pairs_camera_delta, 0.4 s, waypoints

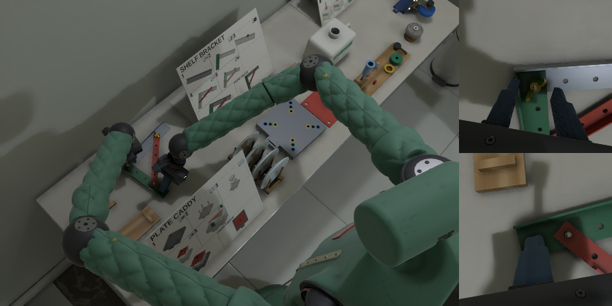R -238 126 1737, -37 71 59, -79 -58 20, 0. L -370 36 1752, -9 45 89, 80 -50 33, 40. Base. Camera 1649, 10 -44 -89

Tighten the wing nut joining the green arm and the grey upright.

R: position x=+0 y=+1 z=+2 rotation rx=+0.1 ry=+0.1 rz=-0.1 | L: position x=+0 y=-1 z=+0 rotation rx=+5.0 ry=-23.3 rz=-46.6 | base forward=+0 left=+0 turn_left=+0.0
